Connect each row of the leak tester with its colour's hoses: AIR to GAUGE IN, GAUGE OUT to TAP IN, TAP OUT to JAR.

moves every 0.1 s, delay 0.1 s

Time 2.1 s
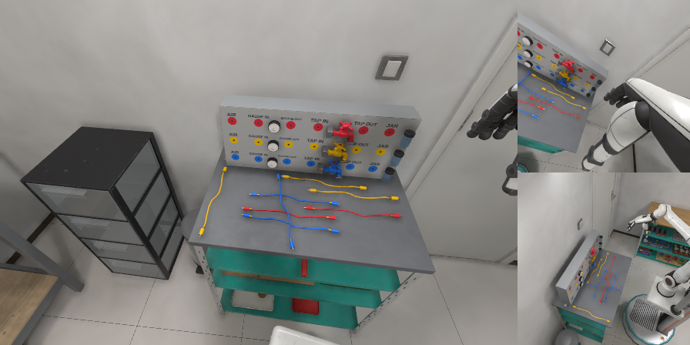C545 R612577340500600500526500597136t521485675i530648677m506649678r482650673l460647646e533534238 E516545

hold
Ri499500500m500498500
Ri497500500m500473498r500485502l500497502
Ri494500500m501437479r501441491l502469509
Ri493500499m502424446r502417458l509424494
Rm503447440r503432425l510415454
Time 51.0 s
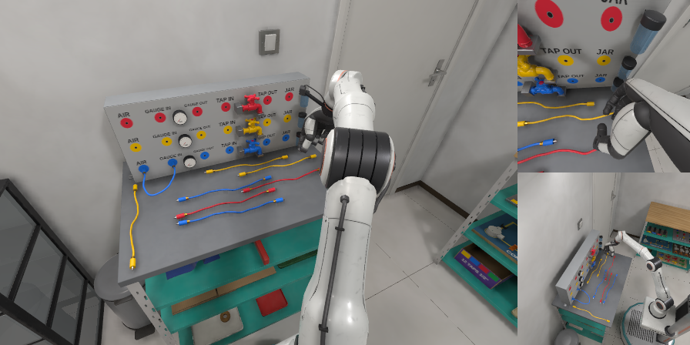C539 R540630446463588470504534594011t524543654i525590656m509561606r486557593l469555584e540562333 E477538

R530499507502489508500
R528500507504489508500
R529506510509488509500
R530512514515488510500
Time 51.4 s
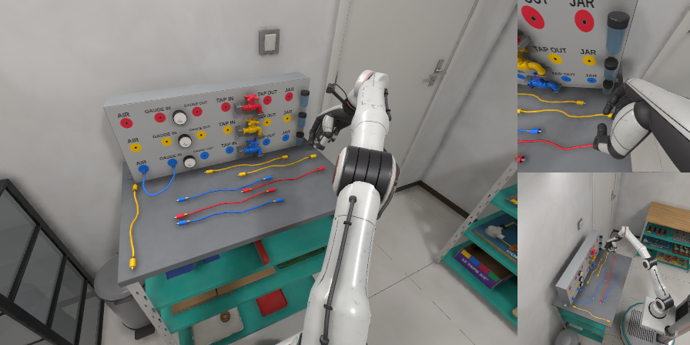C539 R553631450459586470483526595011t524543654i525590656m509561606r486557593l469555584e551579342 E477538

R525517516517492509500
R517517517516497506500
R508514514511501503500
R504512509507503502500
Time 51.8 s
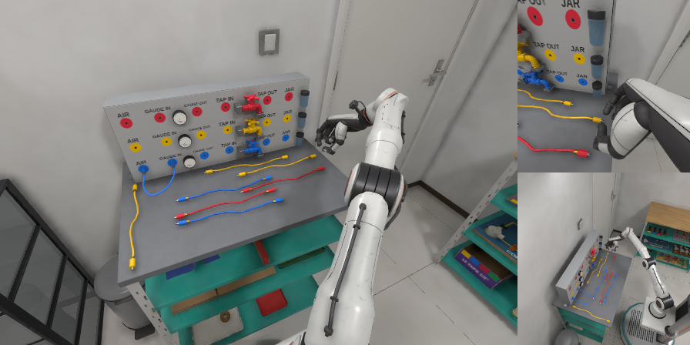C539 R561638458452586484474503597011t524543654i525590656m509561606r486557593l469555584e558588344 E477538

R501507504
R500502501
hold
hold
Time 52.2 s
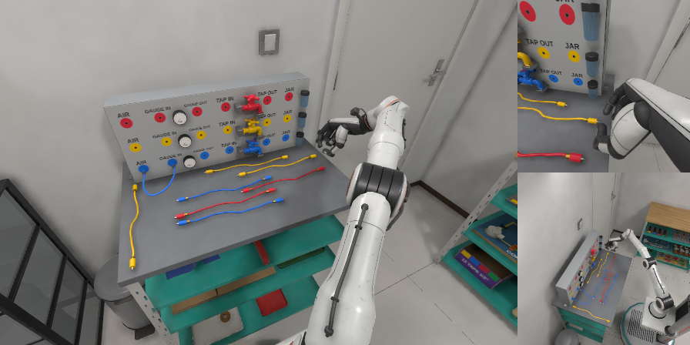C539 R561640459451586488476500597011t524543654i525590656m509561606r486557593l469555584e559586343 E477538

hold
hold
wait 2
R499499499
R497499498
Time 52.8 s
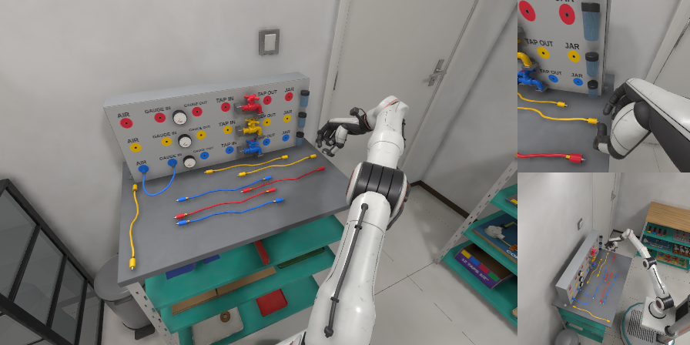C539 R561640459451586488477500597011t524543654i525590656m509561606r486557593l469555584e558586343 E477538

hold
hold
hold
R492502499501499501500
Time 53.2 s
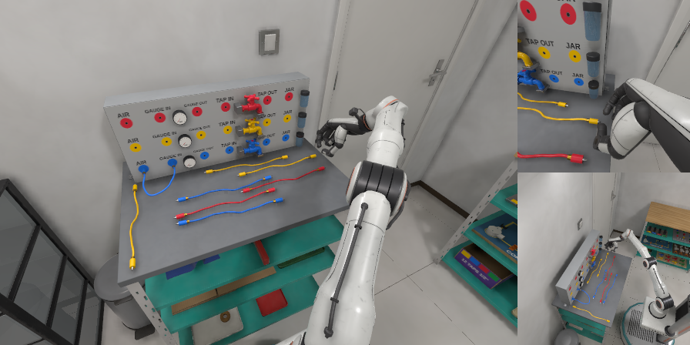C539 R560640459451586488477500597011t524543654i525590656m509561606r486557593l469555584e558585343 E477538

R485505498501498502500
R481507498500498502500
R483507498500499502500
R488509498
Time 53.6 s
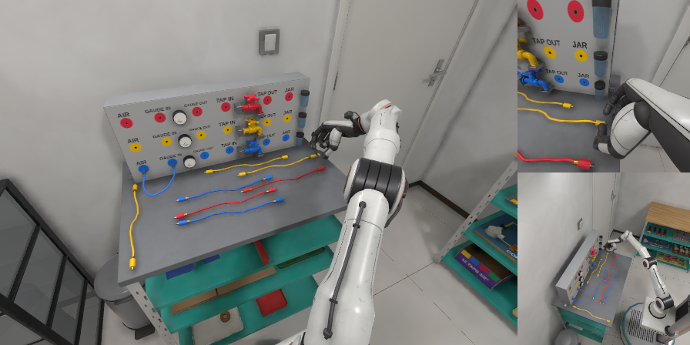C539 R553644459449585487474499597011t524543654i525590656m509561606r486557593l469555584e556583342 E477538

R493509498
R497508499
R498507499
hold
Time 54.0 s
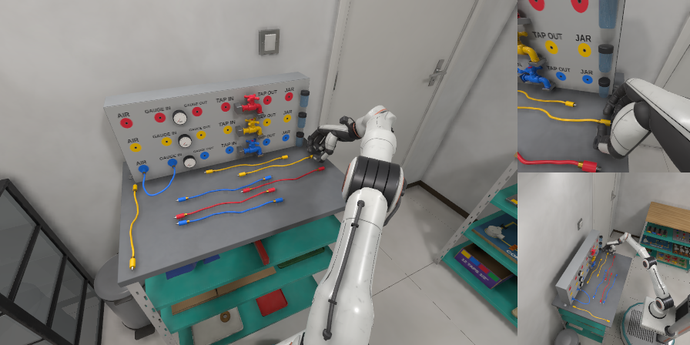C539 R552648459449585487474499597011t524543654i525590656m509561606r486557593l469555584e555582342 E477538

hold
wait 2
R500499499
R500501499
R500502498
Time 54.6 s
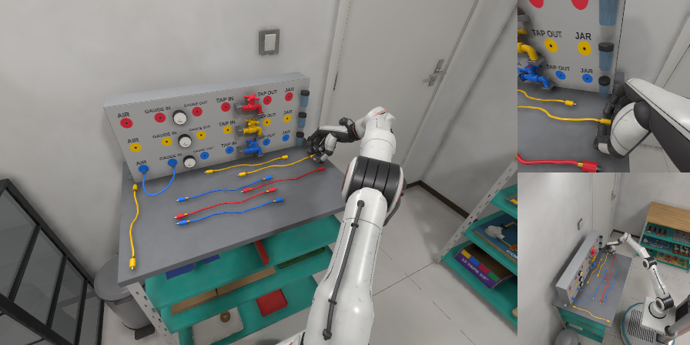C539 R552648459449585487474499597011t524543654i525590656m509561606r486557593l469555584e555582342 E477538

R499503498
R499502499t500503500i500498500
Rt500505500i500496500
Ri500496500
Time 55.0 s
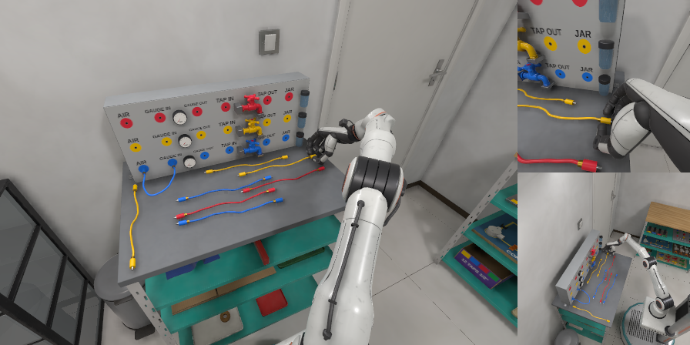C539 R552649459448585487474499597009t525545654i525589656m509561606r486557593l469555584e555582343 E477538

R499501499i500495500
R499502499t499502501i500496501
Ri500495500
R500503498t499503500i500495500
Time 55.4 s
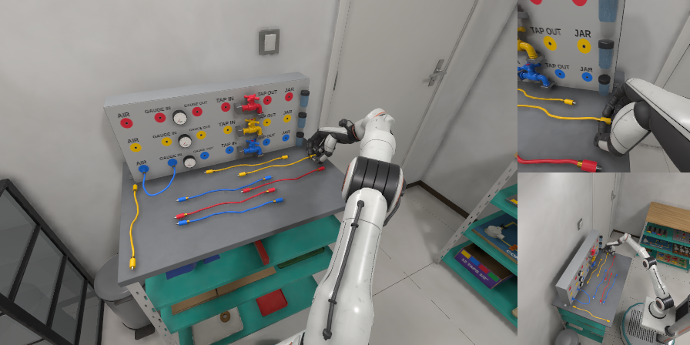C539 R552649459449585487474499597003t525549654i525584657m509561605r486557593l469555584e555582343 E477538

Rt499503500i501495500
R499503499t499499500i500499500
Rt500503499i501496498m500501498r500500499l501501499
Rt500508496i501492495m500500495r500500496l501501496
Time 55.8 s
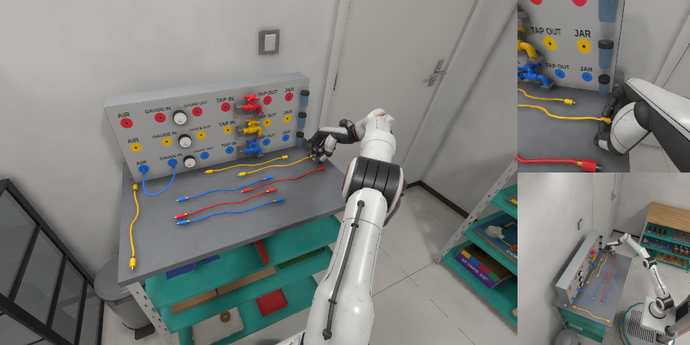C539 R552649459449585487475499597000t526549654i526581657m509561605r486557593l469555584e555582343 E477538

R499503499t500513495i502489494
R499503499t500512495m500500495r500500496l501501496
Rt500512495i502489495m500500495r500500496l501501497
Rr500500496l501501497
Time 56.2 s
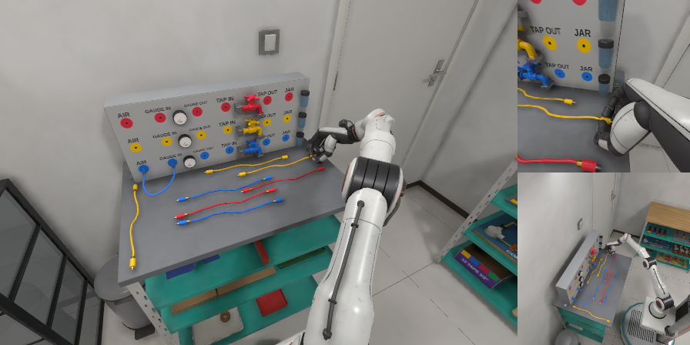C539 R552649459449585487475499597000t526551653i526579655m509562599r486557588l470557579e555582343 E477538

Rm500500496r499501496l500501497
Rm500500496r499501496l500501497
R499501498
R498490495500501502500m500501496r500501497l500501497
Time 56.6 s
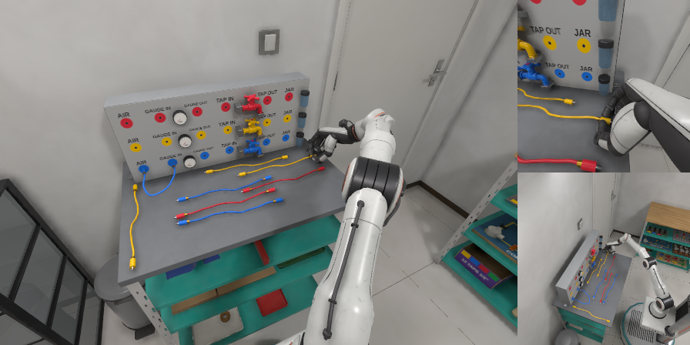C539 R552649459449585487474499597000t526551653i526579655m509562594r486558583l470558575e555582343 E477538

R496475491500504504500
R496458486500507506500t500513495m500501497r500502498l500501498
R495449482500509508500t500511496i502491496m500501498r500502498
R489447483t500509496i501492496
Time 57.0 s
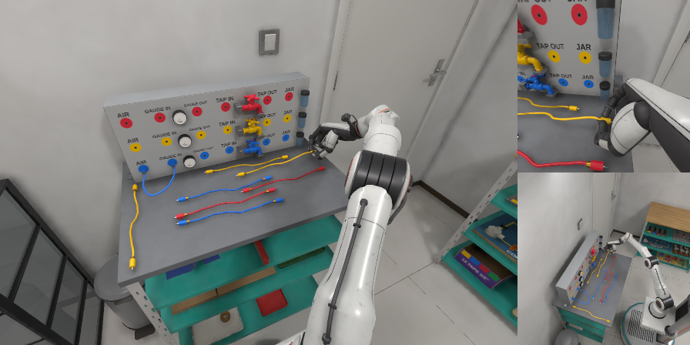C539 R550637455442581491482498598000t525551654i526579656m509563590r486559581l469559573e553570334 E477538

R479445484500500499500t501510495i502491495r499502499
R471445486501494493500t501512494i502489494
R468445487501492491500
R469445487501493493500
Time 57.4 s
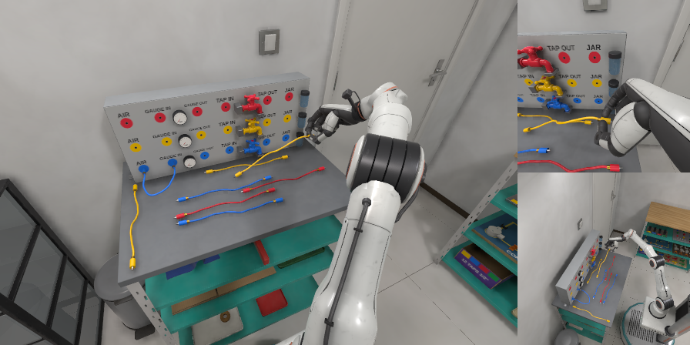C539 R541614449444583492481497598000t525551654i526579656m509564589r485561580l469560572e546558326 E477538

R471445486501495496500
R473447484
R472447482
R471449478
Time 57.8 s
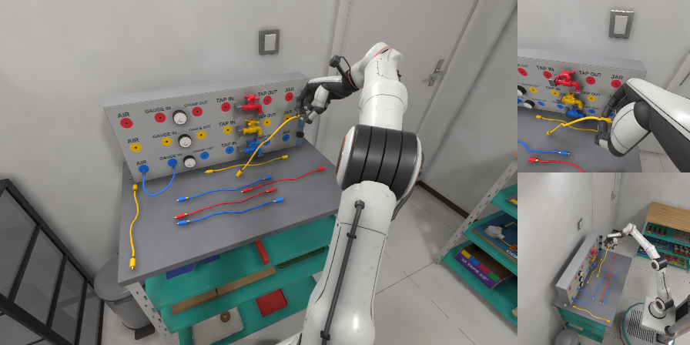C539 R529591443449586490476497597000t525551654i526579656m509564589r485561580l469560572e539551320 E477538

R470454474501500498500
R474464463501499493500
R481477452501498488500
R493491444501498486500
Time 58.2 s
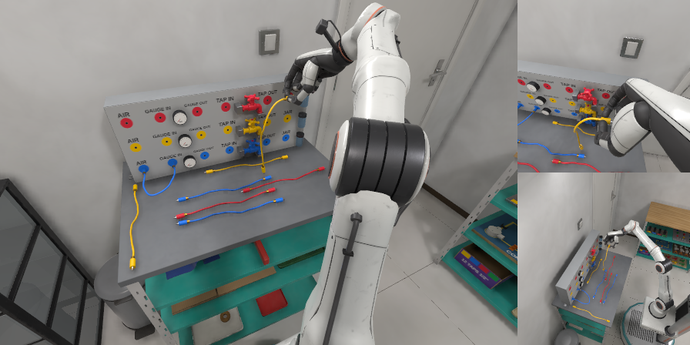C539 R518574430456589491475497597000t525551654i526579656m509564589r485561580l469560572e531542304 E477538

R503499439502498486500
R508502438502498487500
R508502441501498488500
R508502446501499489500
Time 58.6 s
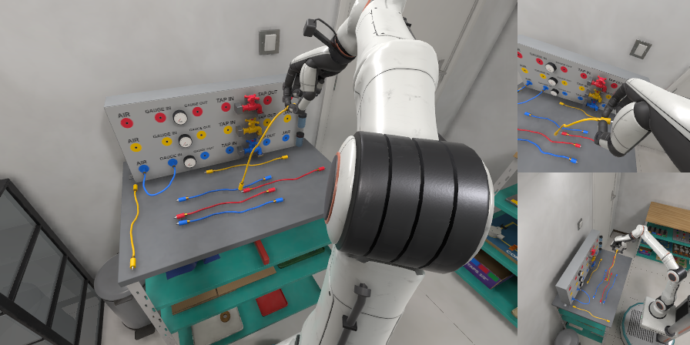C539 R520574405474596495473498596000t525551654i526579656m509564589r485561580l469560572e524535276 E477538

R508502453501499490500
R506502462500499492500
R505502472499499494500
R503501485
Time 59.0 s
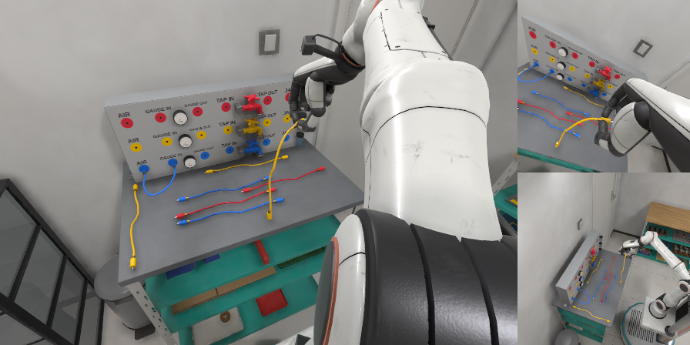C539 R523575386486599498473498596000t525551654i526579656m509564589r485561580l469560572e519536259 E477538

R502500495t502513494i502490495
hold
Rt501509495i501493497
Rt501505497i501496499r500501499
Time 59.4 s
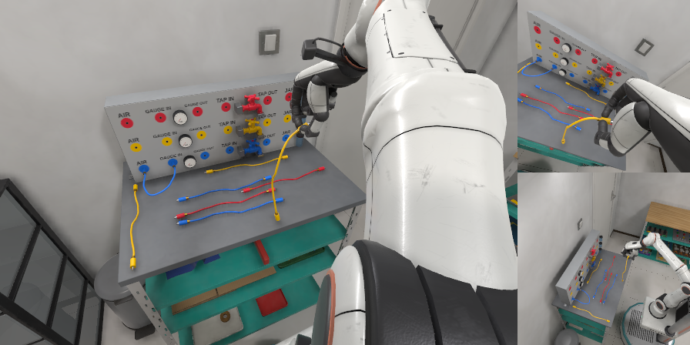C539 R524575384488599497472500596000t525551654i526579656m509564589r485561580l469560572e519536258 E477538

hold
R501500501500500499500r500500499
hold
hold
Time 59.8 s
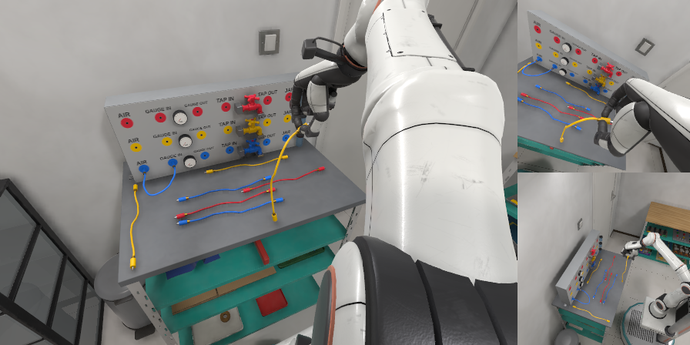C539 R524575384489599496472500596000t526551654i526580657m509564589r486561579l469560572e519536259 E477538

hold
R508511501500500501500
R516524503499500502500
R523535506498500504500i500495497
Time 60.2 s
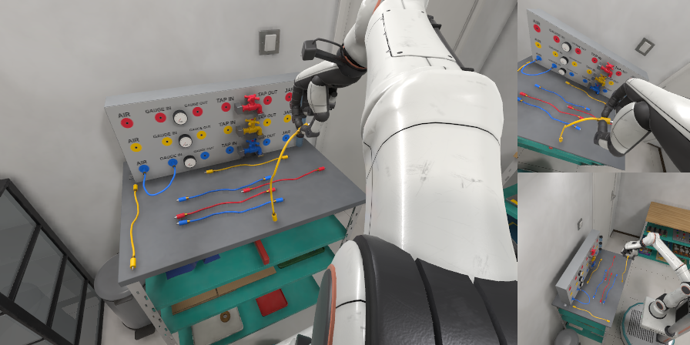C539 R527578384488599496472500596000t526551654i526580657m509564589r486561579l469560572e519536260 E477538

R526539507499500504500t501507496i501494496
R528542508499500504500t501509496i501492496
R529542508499500505500t501510495i502491495
R532541509498500505500t501511495i502490495
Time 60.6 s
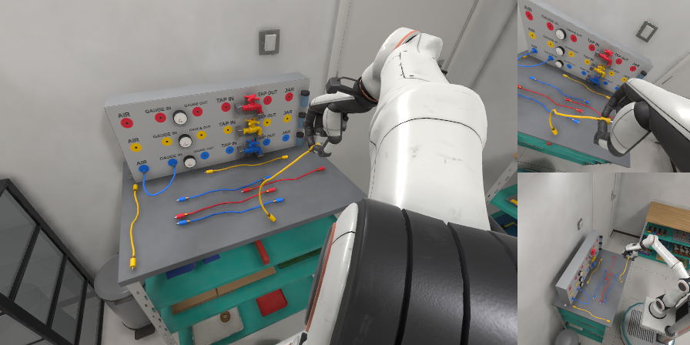C539 R537595388481598494472501596000t526551654i526579656m509564589r486561579l469560572e521535268 E477538

R534540509498500505500t501512494i502489494
R534538509499500505500
R536538510499500505500t501513494i502488495
R537537510499500506500
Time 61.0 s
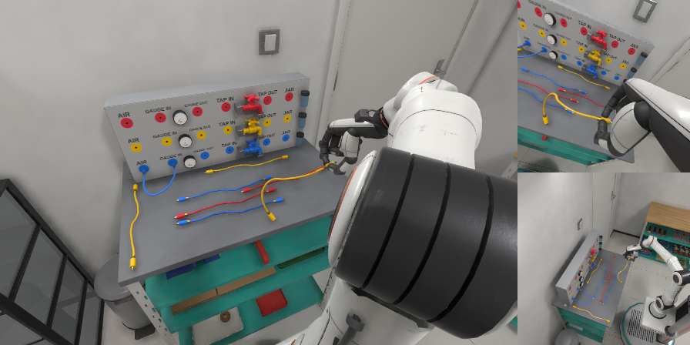C539 R552613391473596491471501596000t526551654i526579656m509564589r486561579l469560572e530536282 E477538

R537538510499500506500
R534539509498501507500
R532540508498501507500
R528539508498500507500
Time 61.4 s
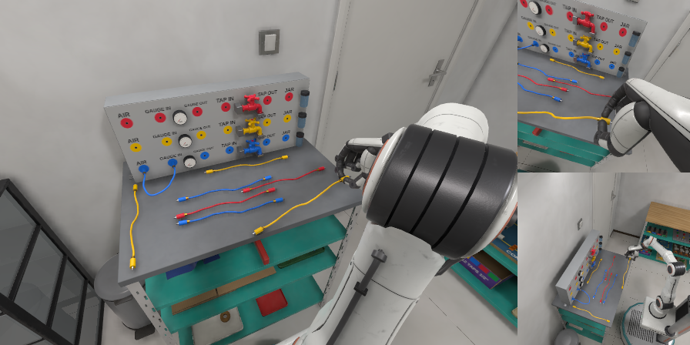C539 R566630396463592488471501596000t526551654i526579657m509564589r486561579l469560572e544542297 E477538

R525536507498500506500
R520531506499501505500
R515525504500501504500
R509519502500501502500
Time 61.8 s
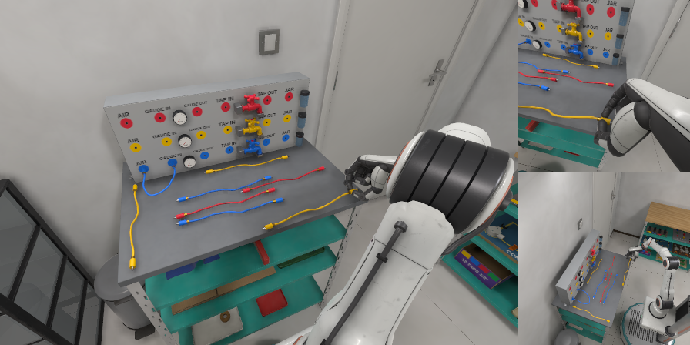C539 R576644399454588486471500596000t526551654i526579657m509564589r486561579l469560572e556550307 E477538

R504513501500500501500
R501506500
Rt500510496i502492496
Rt500511495i502491495
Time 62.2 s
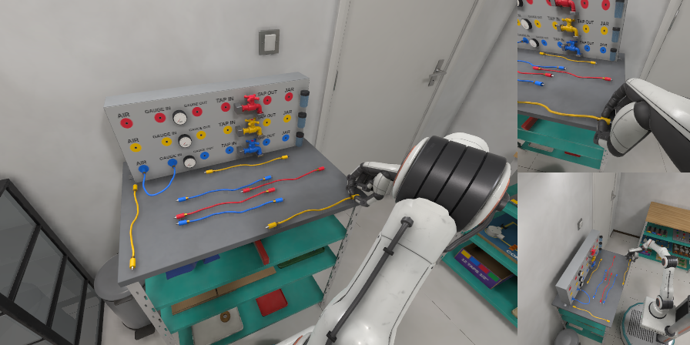C539 R578649399452587486471500596000t527551654i526579657m509564589r486561579l469560572e558552309 E477538

Rt500512494i502490494
Rt500514494i502488494
R499499499
R499487499
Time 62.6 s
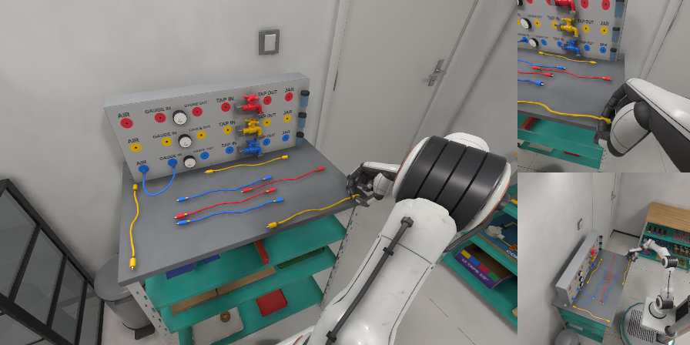C539 R578649399452587486472500596000t527551654i526579656m509564589r486561579l469560572e558552309 E477538

R499472499
R499456499t501512494i502489494
R500448499t500511494i501491495
R499441499t501512493i502489494
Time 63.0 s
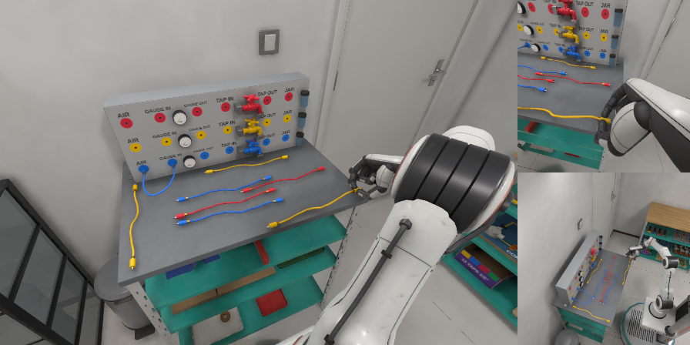C539 R578636399452587486472500596000t526552655i527579657m509564589r486561579l469560572e554548305 E477538

R499439499t501513493i502488494
R498438499500500500500
R498438499
R499439499500501500500
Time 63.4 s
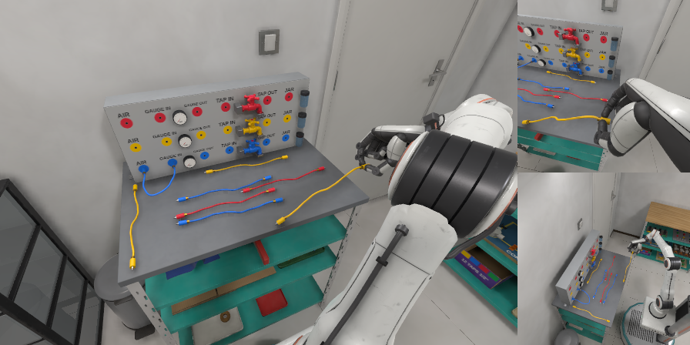C539 R578610399453587487472499596000t526552655i526579657m509564589r486561579l469560572e551545302 E477538

R500438499501501500500
R499439499501501499500
R496443499501501498500
R482457502502500493500
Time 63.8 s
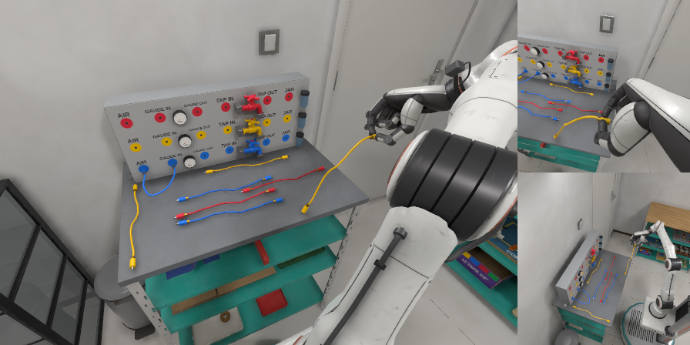C539 R578583399454588489474498596000t526552655i526579657m509564589r486561579l469560572e550545301 E477538

R467473507502500488500
R450487511502499487500
R443496512501499489500
R439500513502499491500
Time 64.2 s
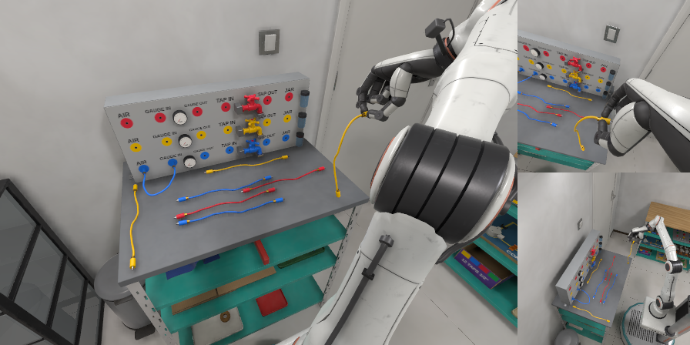C539 R564574403469595491473500596000t526552655i526579657m509564589r486561579l469560572e538540295 E477538

R439501513503500492500
R440502513503500492500
R442502513503500493500
R447502512503499494500
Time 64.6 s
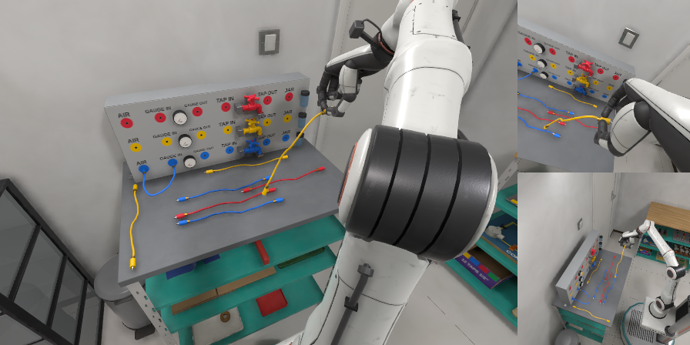C539 R538575409481598493473502596000t526552655i526579657m509564589r486561579l469560572e528537288 E477538

R454501510503499496500
R463500508503500497500
R471500505502500498500
R484500502
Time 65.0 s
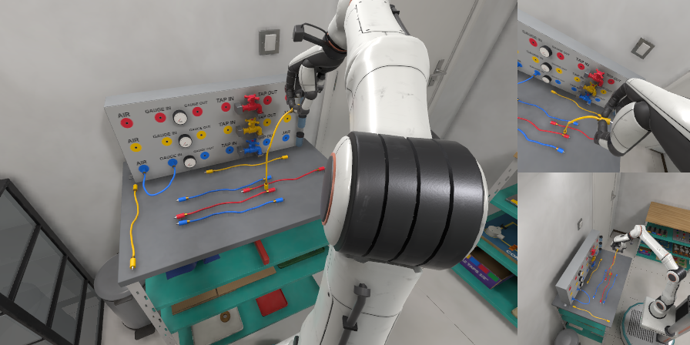C539 R520575413488599495472501596000t526552655i526579657m509564589r486561579l469560572e525536286 E477538

hold
Rt501512494i502490495
R501499499501500501500t501508496i501493497
Rt500506497i500495498
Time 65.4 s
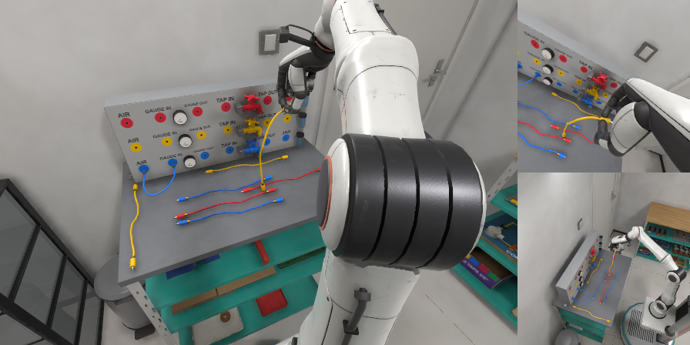C539 R517575414489599496472501596000t526552655i527579657m509564589r486561579l469560572e525536285 E477538

hold
hold
hold
R508512501499500501500
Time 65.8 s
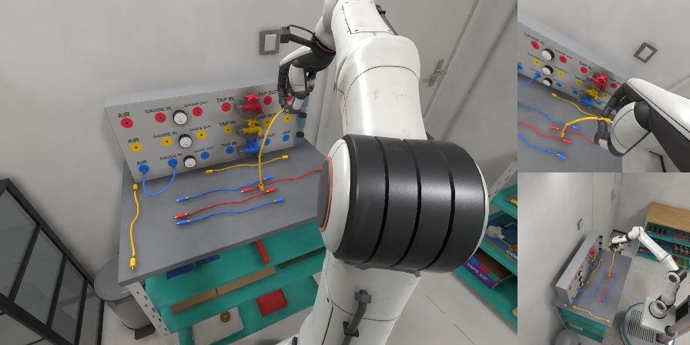C539 R517575414488599497472500596000t526551655i526579657m509564589r486561579l469560572e525536285 E477538

R516525504499500502500
R523535506499500503500i501494497
R526538507499500504500t501508496i502493496
R529542507498500504500t501510495i502491495
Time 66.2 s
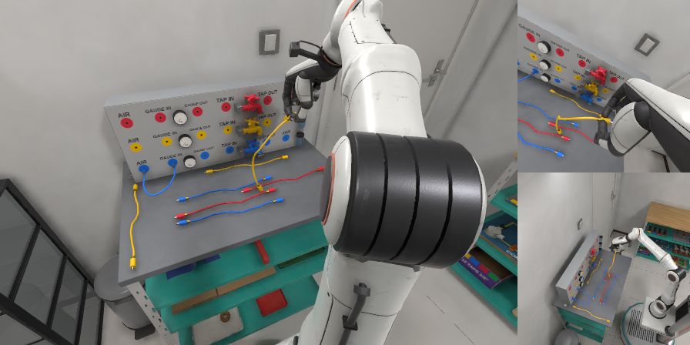C539 R524586416485599495472500596000t526551655i526579657m509564589r486561579l469560572e527537288 E477538

R530542508498500504500t501511495i502490495
R531541508499500505500t501512494i502489494
R533540509499500506500t501514493i502488493
R535538509499500506500
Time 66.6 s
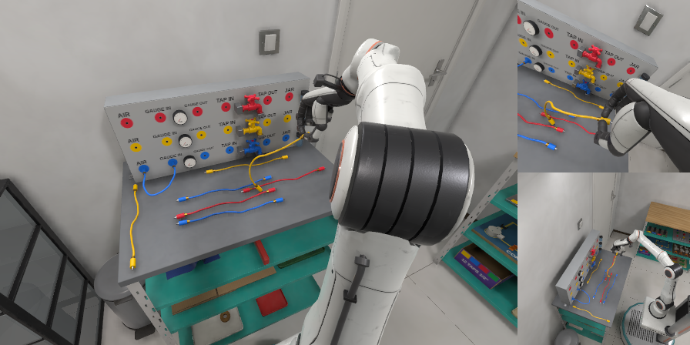C539 R537605419478597492471501596000t526551654i527579657m509564589r486561579l469560572e532539297 E477538

R536537509499500506500i502487494
R536537509499501506500
R535537509498501506500
R534538509498500507500
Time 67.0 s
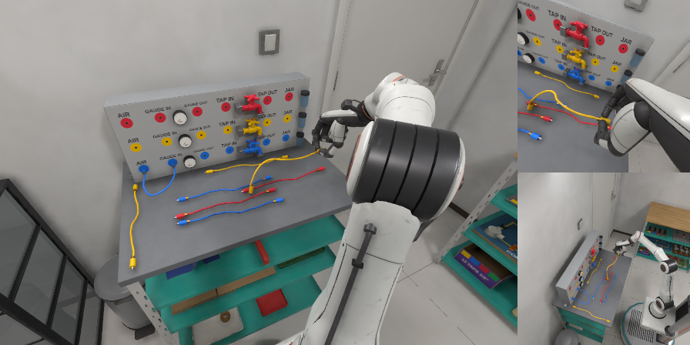C539 R552621423468594490471501596000t526551655i526578657m509564589r486561579l469560572e542546310 E477538

R532539508498500507500
R528538508498500507500
R525536507499501507500
R520531505499501506500
